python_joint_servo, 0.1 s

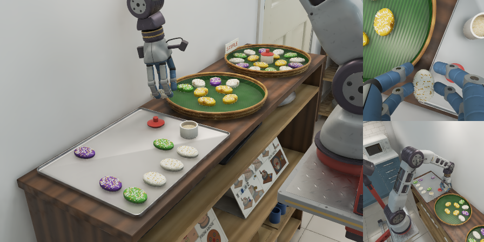R joints -6 30 102 -3 58 -104, 789 46 80, -15 -6 -99, -38 93 0, 29, tips 18 -22 147, 18 23 146, -18 23 147, -18 -23 147. Torso joints 418. Camera 139 914 544, 50 -73 -46, -83 -56 -3
arm.servo_j([-0.111, 0.518, 1.775, -0.049, 1.010, -1.817])
arm.gripper.move(0.029)
arm.move_thumb(0.018, -0.022, 0.147)
arm.move_index(0.018, 0.023, 0.146)
arm.move_middle(-0.018, 0.023, 0.147)
arm.move_ring(-0.018, -0.023, 0.147)
torso.move(0.418)

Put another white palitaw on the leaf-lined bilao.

arm.servo_j([-0.014, 0.524, 1.770, -0.090, 0.994, -1.949])
arm.gripper.move(0.030)
arm.move_thumb(0.018, -0.023, 0.147)
arm.move_middle(-0.018, 0.020, 0.147)
arm.move_ring(-0.018, -0.020, 0.146)
